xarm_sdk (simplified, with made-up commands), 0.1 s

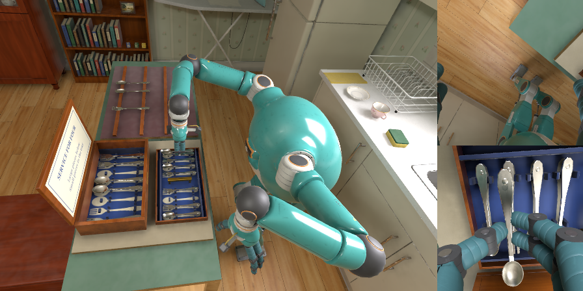R 458 -15 86, 0 2 -100, 1 100 2, 1, tips 0 -10 145, 12 7 146, -12 8 146. L 319 440 186, -1 0 -100, 57 -82 -1, 126, tips 0 75 145, 12 -74 147, -12 -74 147. Base. Camera 485 718 914, -17 -66 -73, -98 14 10
right.set_servo_cartesian([458.4, -15.5, 85.9, 179.1, 0.2, 179.4])
right.set_gripper_position(4)
right.move_thumb(0.0, -10.3, 145.1)
right.move_index(11.5, 7.3, 146.2)
right.move_middle(-11.5, 7.6, 146.3)
left.set_servo_cartesian([319.0, 440.0, 186.0, -179.6, 0.4, 34.9])
left.set_gripper_position(850)
left.move_thumb(0.0, 75.1, 145.4)
left.move_index(11.5, -74.0, 146.6)
left.move_middle(-11.5, -74.0, 146.6)
base.move(0.0, 0.0, 0.0)

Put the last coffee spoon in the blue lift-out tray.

right.set_servo_cartesian([455.4, 39.5, 84.4, 179.1, 0.1, 179.4])
right.set_gripper_position(0)
right.move_thumb(0.0, 4.0, 138.9)
right.move_index(11.5, -4.4, 140.4)
right.move_middle(-11.5, -4.2, 140.5)
left.set_servo_cartesian([318.7, 440.1, 186.0, -179.7, 0.5, 34.9])
